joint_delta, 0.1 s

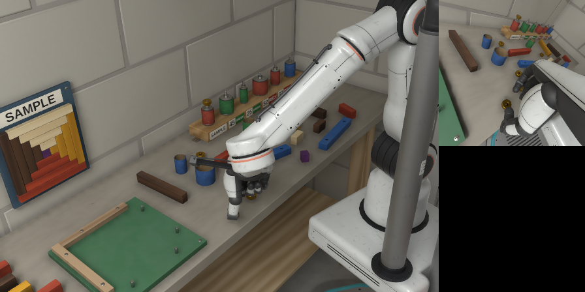R joints -79 2 125 -62 86 116, 277 351 41, 9 11 -99, 74 -67 0, 26, tips 23 34 155, 23 100 157, 9 62 105, -14 58 93, -30 55 85. Torso joints 410. Base. Camera -517 894 832, 71 -46 -54, -57 -82 -5

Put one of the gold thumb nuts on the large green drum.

R502502505501491506495t500504499i500498500m500499500r500500500l501500500
